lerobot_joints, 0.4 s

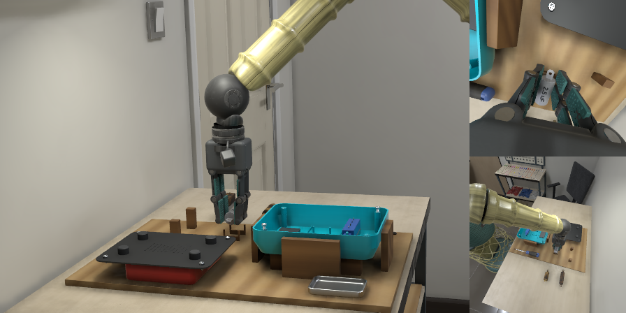R joints 138 4 24 94 -25 -50 126, 784 -49 921, 1 0 -100, 100 -6 1, 25. Torso joints 527. Base. Camera 394 1362 1339, 25 -95 -20, -97 -25 -4
{"j1.pos": 137.5, "j2.pos": 4.2, "j3.pos": 24.1, "j4.pos": 93.9, "j5.pos": -25.5, "j6.pos": -49.7, "j7.pos": 126.0, "grip.pos": 23, "t1.pos": 527.1, "forward.pos": 0.0, "left.pos": 0.0, "turn_left.pos": 0.0}

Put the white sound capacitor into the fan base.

{"j1.pos": 142.9, "j2.pos": 4.6, "j3.pos": 26.1, "j4.pos": 95.7, "j5.pos": -23.9, "j6.pos": -53.6, "j7.pos": 126.9, "grip.pos": 0, "t1.pos": 527.6, "forward.pos": 0.0, "left.pos": 0.1, "turn_left.pos": 0.0}
